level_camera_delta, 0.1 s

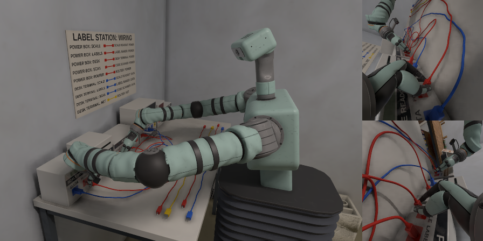R -241 523 960, -39 91 13, -30 0 -95, 3, tips 13 27 105, 13 49 106, 6 37 55. L -309 524 742, -32 94 11, -32 0 -95, 3, tips 13 -28 104, 13 -51 105, 6 -37 56. Base. Camera 574, 1 34 94, 100 -4 0

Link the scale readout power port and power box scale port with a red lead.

R497500501500502501497t500505499i501495499m500500500 L497500501500500500497t500496499i500504499m500500500 B500500500
